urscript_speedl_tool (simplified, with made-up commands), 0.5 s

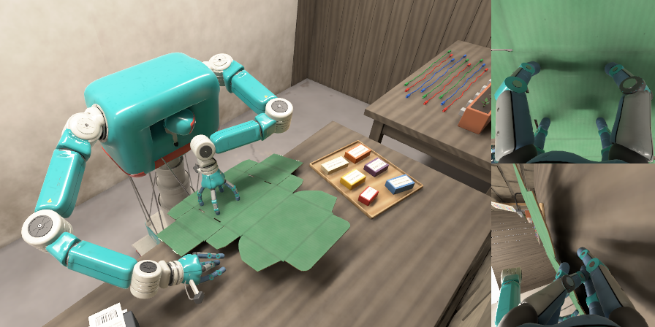R -89 846 506, 78 44 45, -62 64 45, 0, tips 0 21 112, 18 0 130, 0 26 132, -18 0 131. L -105 878 773, 20 96 -20, 4 20 98, 113, tips 0 63 123, 65 0 123, 0 -63 123, -63 0 123. Base. Camera 1676, -1 67 74, 100 2 0

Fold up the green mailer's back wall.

right: speedl(in_tool([-0.020, -0.010, 0.051, 0.17, -0.17, 0.00]), a=5)
right: rq_move(255)
right: set_thumb([0.000, 0.001, -0.004])
right: set_index([0.000, 0.000, 0.000])
right: set_middle([0.000, 0.000, 0.000])
right: set_ring([0.000, 0.000, 0.000])
left: speedl(in_tool([0.001, 0.002, -0.005, 0.20, -0.19, 0.00]), a=5)
left: rq_move(28)
left: set_thumb([0.000, 0.000, 0.000])
left: set_index([-0.004, 0.000, 0.002])
left: set_middle([0.000, 0.000, 0.000])
left: set_ring([0.000, 0.000, 0.000])
set_base([0.000, 0.000, 0.000])
